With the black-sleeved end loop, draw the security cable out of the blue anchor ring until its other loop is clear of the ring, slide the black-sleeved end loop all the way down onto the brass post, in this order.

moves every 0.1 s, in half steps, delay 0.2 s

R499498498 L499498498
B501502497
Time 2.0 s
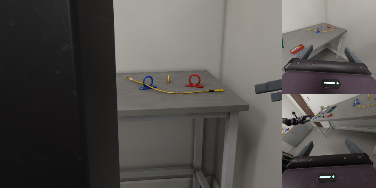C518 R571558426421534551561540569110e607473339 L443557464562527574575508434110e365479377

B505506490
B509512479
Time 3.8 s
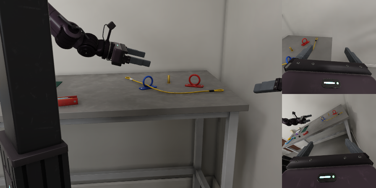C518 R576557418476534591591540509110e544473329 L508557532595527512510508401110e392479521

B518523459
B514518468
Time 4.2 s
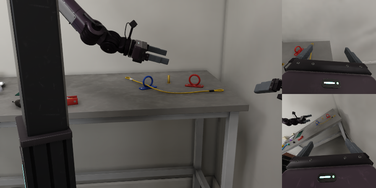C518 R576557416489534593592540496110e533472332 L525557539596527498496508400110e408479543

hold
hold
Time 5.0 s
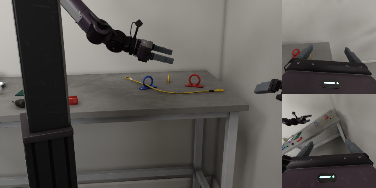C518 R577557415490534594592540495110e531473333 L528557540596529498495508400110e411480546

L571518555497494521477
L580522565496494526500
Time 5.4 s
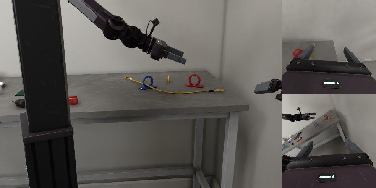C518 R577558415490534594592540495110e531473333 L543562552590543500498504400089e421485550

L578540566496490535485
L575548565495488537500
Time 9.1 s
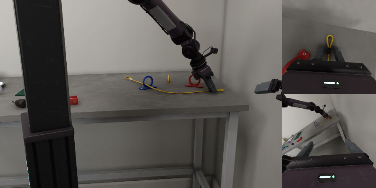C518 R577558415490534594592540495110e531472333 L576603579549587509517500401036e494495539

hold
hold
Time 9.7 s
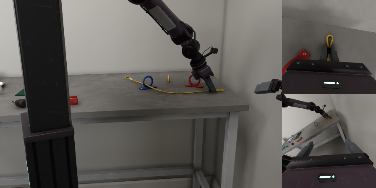C518 R577558415490534594592540495110e531472333 L576603579549587509517500401012e494495539

L500486487
L505472473
L508456464498494501500e439524515
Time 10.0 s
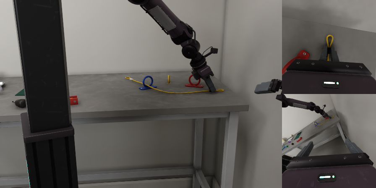C518 R577558415490534594592540495110e531472333 L577603578549587509517500401012e491496540

L513442450498490501500
L518434439499484503500
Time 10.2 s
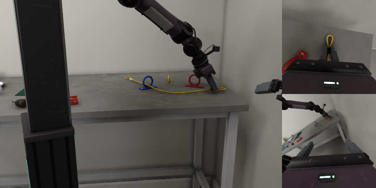C518 R577558415490534594592540495110e531472333 L578597573548587510520500402012e483499542

L523432435499480503500
L525432434499476503500
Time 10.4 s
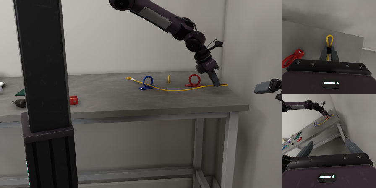C518 R577557415490534594592540495110e531472333 L579591568547588512525500403012e477501543

L525432434497472503500
L524432436497472503500
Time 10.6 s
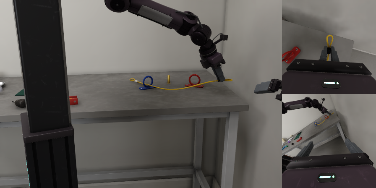C518 R577558415490534594592540495110e531472333 L583582558544588517536500407012e475502542

L527430439499470503500
L529430443500470500500e532512464
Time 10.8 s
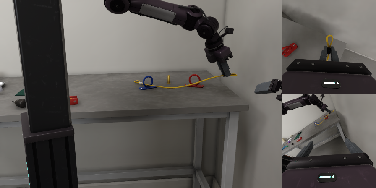C518 R577558415490534594592540495110e531472333 L586574552541589521546499411012e476503540

L531430448502472499500e535508462
L527438457502476499500
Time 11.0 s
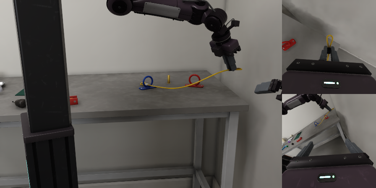C518 R577558415490534594592540495110e531472333 L589567545538589525556499417012e479505536

L522452470503482497500
R496498502 L512472483503490497500
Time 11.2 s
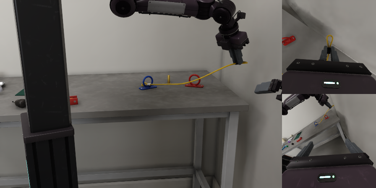C518 R577558415490534594592540495110e531472333 L592561542537589529562500421012e483505533

hold
hold
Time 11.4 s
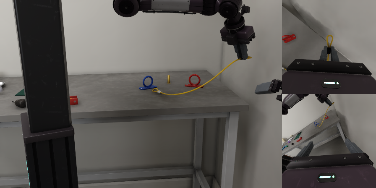C518 R577558415490534594592540495110e531472333 L594558539537588531565500424012e485505532

hold
hold
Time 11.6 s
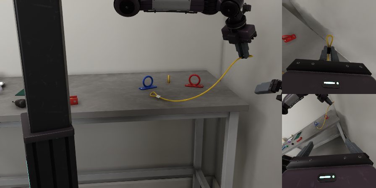C518 R577558415490534594592540495110e531472333 L594558539537588531565500424012e485505532

hold
hold
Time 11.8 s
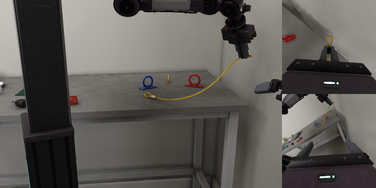C518 R577558415490534594592540495110e531472333 L594558539537588531565500424012e485505532

hold
L481504517500498500500
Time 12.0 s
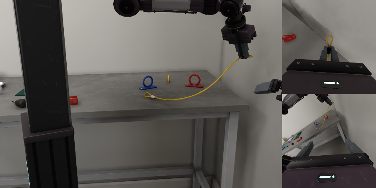C518 R577558415490534594592540495110e531472333 L594558539537588531565500424012e485505532

L465512538500496500500
L445520558499494498500
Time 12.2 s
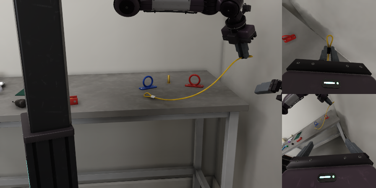C518 R577558415490534594592540495110e531472333 L593558541536588532566500424012e483505533

L430526573501494497500
L423530581503494497500
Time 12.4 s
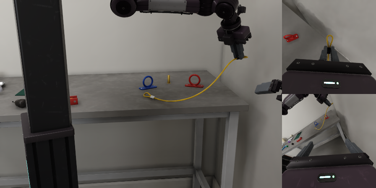C518 R577558415490534594592540495110e531472333 L585561549536587533568500426012e478506535

L420532585502492499500e435496527
L419534583502490499500e437496522
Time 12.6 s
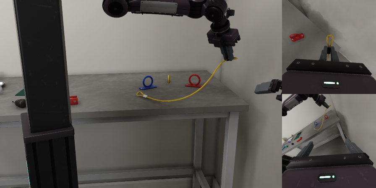C518 R577558415490534594592540495110e531472333 L579564556536587534569500427012e470505539

L417538579504488498500e439490521
L417540577504482498500
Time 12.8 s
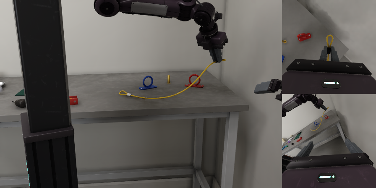C518 R577558415490534594592540495110e531472333 L568569567535586537572500431012e463505542

L414542576501474497500
L411544575500464500500
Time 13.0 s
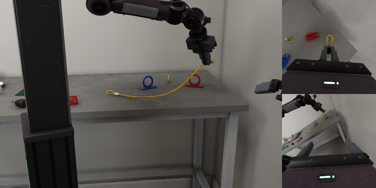C518 R577558415490534594592540495110e531472333 L561573574533586539576500435012e456503544

L412542577498458501500
L414538576498458501500
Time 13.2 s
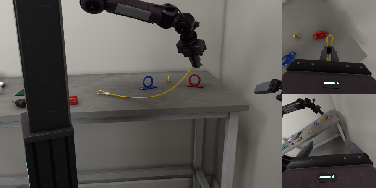C518 R577558415490534594592540495110e531472333 L552578582528586543584500446012e451502545

L419534572498462501500e490506492
L430528563499466503500
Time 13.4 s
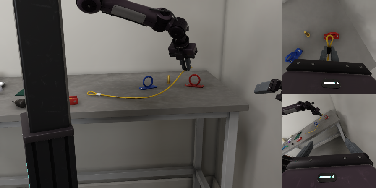C518 R577558415490534594592540495110e531472333 L542582591521586546592499460012e449502545

L441522553498472501500
L455514542500480500500
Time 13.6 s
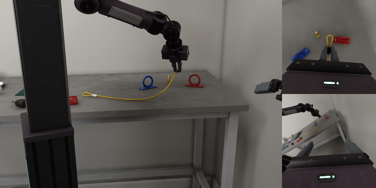C518 R577558415490534594592540495110e531472333 L534586598514587548596500472012e448503543

L466512531500486500500
L481506515500492500500
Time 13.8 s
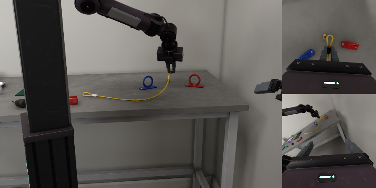C518 R577558415490534594592540495110e531472333 L529588603510587549598500480012e448503544

L493500503
hold
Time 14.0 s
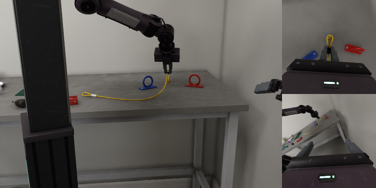C518 R577558415490534593592540495110e531472333 L527589605508587549599500484012e448503544

hold
hold
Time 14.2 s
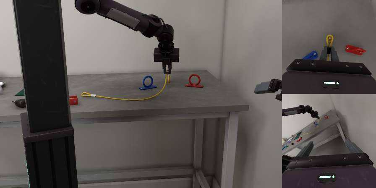C518 R577558415490534594592540495110e531472333 L527589605508587549599500484012e448503544

hold
L501504506
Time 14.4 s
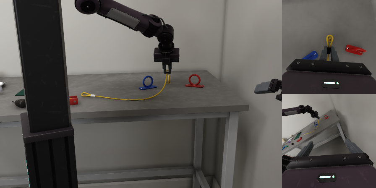C518 R577558415490534594592540495110e531472333 L527588605508587549599500484012e448503544

L503510512
L504514509
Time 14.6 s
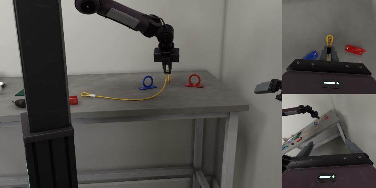C518 R577558415490534594592540495110e531472333 L527589606508587549599500484012e449503544

L501518502
L498522501
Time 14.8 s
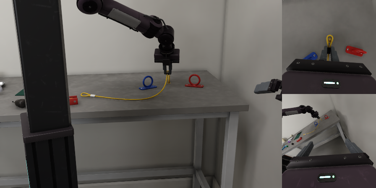C518 R577558415490534593592540495110e531472333 L528591607508587549599500484012e451503544

L497526499
L499532498
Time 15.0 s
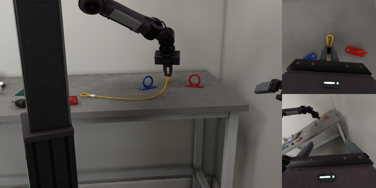C518 R577558415490534594592540495110e531472333 L528593607508587549599500484012e452503544

L499536498
L497534499
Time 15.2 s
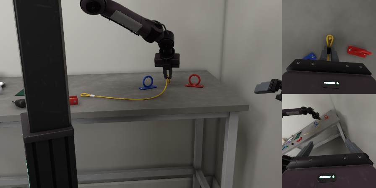C518 R577558415490534594592540495110e531472333 L528598607508587549599500484012e454504543

L497526499
L497512499
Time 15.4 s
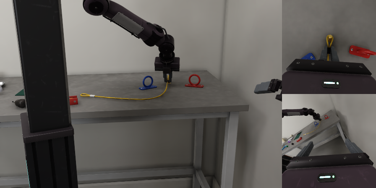C518 R577558415490534593592540495110e531472333 L528602607508587549599500484012e457504543

hold
hold
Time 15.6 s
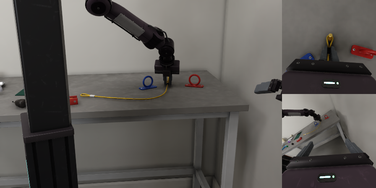C518 R577558415490534593592540495110e531472333 L528603607508587549599500484012e458505542

hold
hold
L498500501
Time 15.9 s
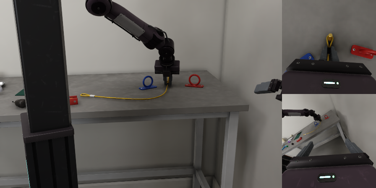C518 R577558415490534594592540495110e531472333 L528603607508587549599500484012e458504542

L498500501500500500524
hold
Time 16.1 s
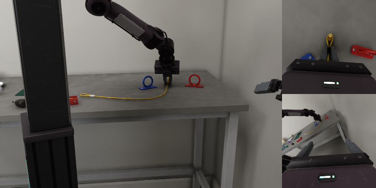C518 R577558415490534594592540495110e531472333 L528603607508587549599500484012e458504542

hold
hold
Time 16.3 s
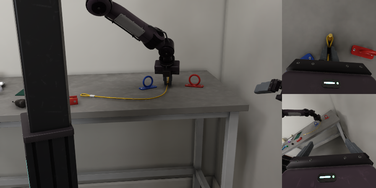C518 R577558415490534594592540495110e531472333 L528603607508587549599500484022e458504542

hold
hold
